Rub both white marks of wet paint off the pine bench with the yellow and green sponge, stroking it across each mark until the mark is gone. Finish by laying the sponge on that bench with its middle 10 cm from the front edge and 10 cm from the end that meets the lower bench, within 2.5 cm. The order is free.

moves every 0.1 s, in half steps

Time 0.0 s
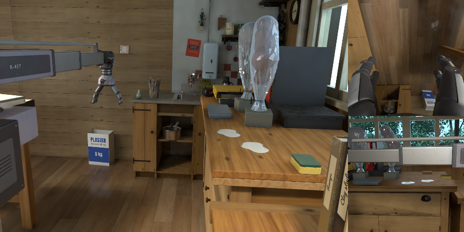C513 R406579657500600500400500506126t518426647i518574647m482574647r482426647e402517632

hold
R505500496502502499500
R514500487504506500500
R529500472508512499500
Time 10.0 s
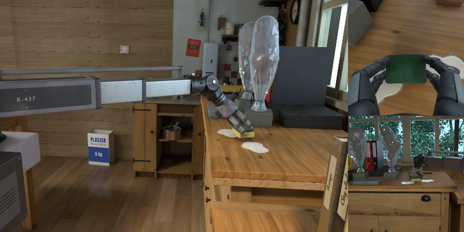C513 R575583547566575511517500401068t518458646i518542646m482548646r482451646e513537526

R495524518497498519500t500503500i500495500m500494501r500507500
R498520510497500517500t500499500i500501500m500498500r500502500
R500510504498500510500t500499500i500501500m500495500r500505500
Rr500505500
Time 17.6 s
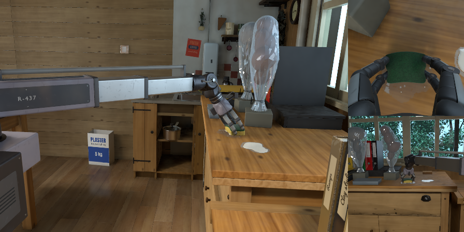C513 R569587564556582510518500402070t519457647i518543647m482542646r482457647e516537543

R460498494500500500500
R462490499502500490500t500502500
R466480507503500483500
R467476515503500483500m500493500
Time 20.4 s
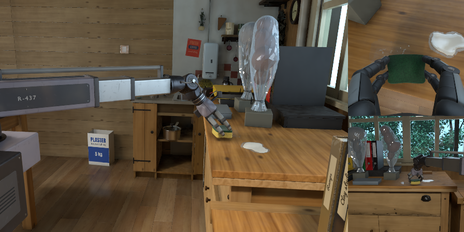C513 R553584547563577512518500402068t519458647i518542647m482543647r482458646e494536526

R500524491495500518500
R501516497497500512500
Rm500492500
hold
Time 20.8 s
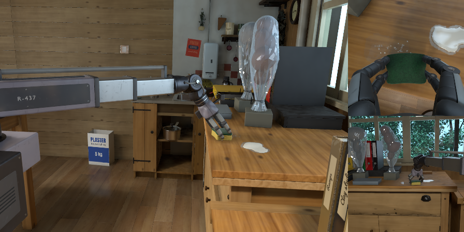C513 R553586547557581510518500402069t519458647i518543647m482543647r482458646e497536526

R500502500i500499500
Rt500500499
Rr500507500
R505502506501500502500
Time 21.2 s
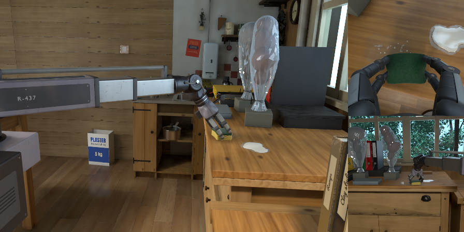C513 R553586547557581510518500402069t519457646i518543647m482543647r482458646e497536526

R510504517t500501500
R516504530499500503500
R522502539m500491499
R524502540
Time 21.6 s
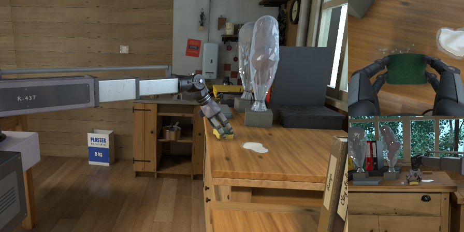C513 R556587552556582510518500402069t519458646i518543647m482542646r482459646e501536531

R525500541i500498500
R523500542t499500500r500506500
R524500544
R521500547m500492500
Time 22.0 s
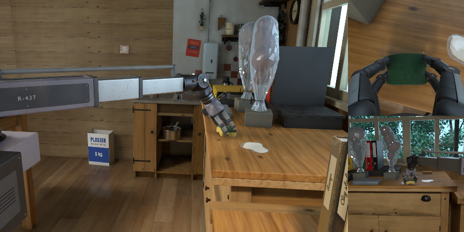C513 R561587560556582510518499402069t518458646i518543646m482542646r482459646e506536538

R519500553t500500501i500498500r500505500
R518500555
R519500553
R517500538i500497500
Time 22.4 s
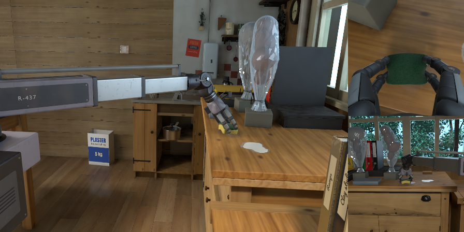C513 R564587571556582510518500402069t518458647i518543646m482542646r482459647e510536548

R513500518
R510500489t501500500r500504501
R511500466r500504500
R511500451m500492500r500505500
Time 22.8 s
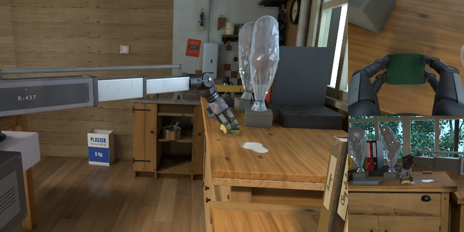C513 R566587567556582510518500402068t519457647i518540646m482540647r482455647e512536547

R511500442
R512500444t500502499i500500501r500508500
R510500449i500501501m500495500r500509500
R505500467m500496500
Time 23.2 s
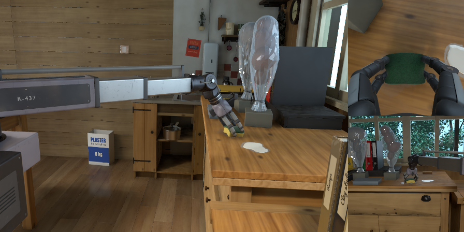C513 R568587556556582511518500402068t519457646i518541647m482540647r482455647e514536536

R499500492t499502500i500501500m500497500r500510499
R488500518i500501500r500511499
R480500538m500497500
R474500549
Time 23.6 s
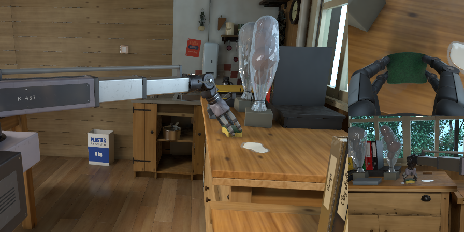C513 R565587561556582510518500402069t518459646i518543647m482544647r482459646e512536539

R474500553
R475502553i500499499
R476500548i500498499m500491499
R484500529r500505500
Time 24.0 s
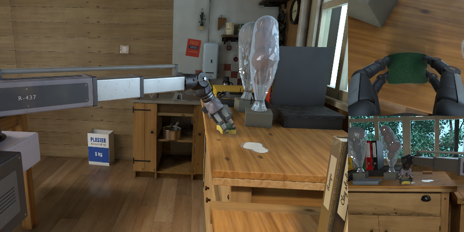C513 R561587570556582510518499402069t518459646i518544646m482544647r482460646e507536548

R492500506m500490499
R502500479i500497500r500504500
R506500460t500499500
R509500446m500491500
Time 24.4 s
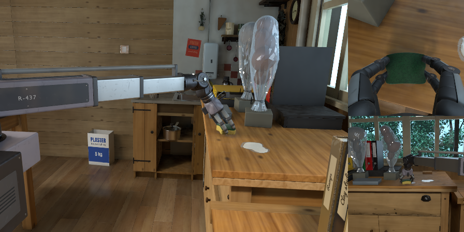C513 R561587567556582510518500402068t518458646i518542646m482541646r482457647e507536545

R510500443m500493500
R510500445
R511500451i500500501
Rt500502501m500495500
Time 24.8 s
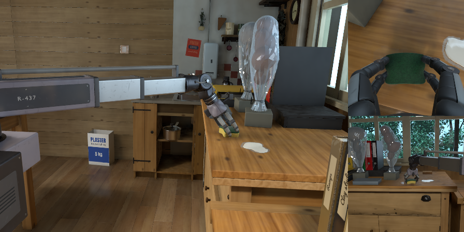C513 R563587555556582511518500402068t518457646i518541647m482540646r482456646e508536535

R502500499m500496500r500509500
R498500521i500501500
R499500531m500496500r500509500
R499500533t501502500
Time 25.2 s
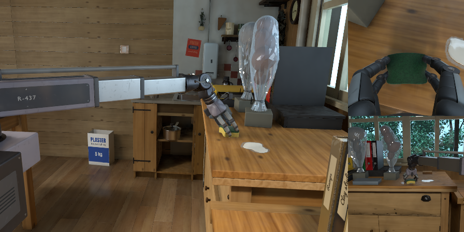C513 R563587559556582510518500402069t518459647i518543647m482544647r482459647e508536537

R498498529501500497500
R496498521t500500499i500498500
Rm500492500
hold
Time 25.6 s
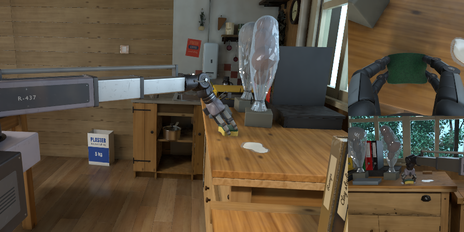C513 R562586562557582510518500402069t519459646i518543647m482544647r482459647e508536541

Ri500497500m500491500r500505500
Rt500499500m500491499
R501492497501500493500i500497500m500490499r500504499
R502482490504500485500i500497500
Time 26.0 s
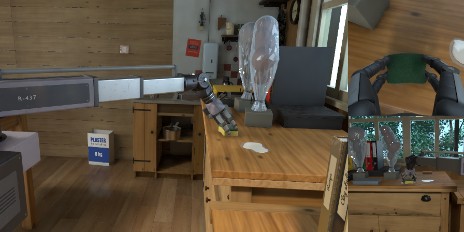C513 R562585562560580511518500402067t519458646i518542647m482543646r482458647e507536540

R504476479505500482500
R504478465503500483500i500501500
R508486444m500491500
R513494422500500496500r500507500
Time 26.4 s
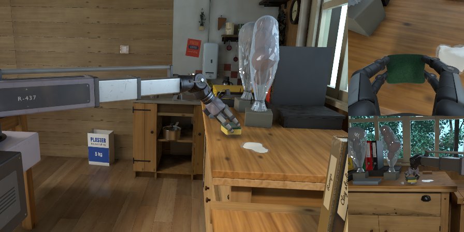C513 R564582552567574512518500402067t519458646i518541647m482541646r482457646e503536532

R517498407
R516500408r500508500
R513504426499500503500m500493499
R511510447499500507500
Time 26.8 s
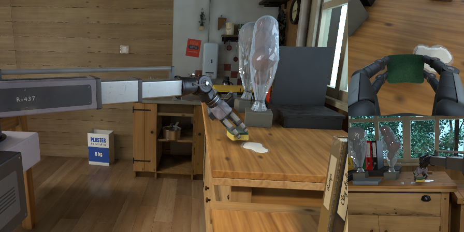C513 R567582536566574512518500402068t519458646i518542647m482541647r482457647e505536515

R509520467496502515500m500494499
R509528476495502522500r500508500
R513522479497500519500
R516510477m500495500
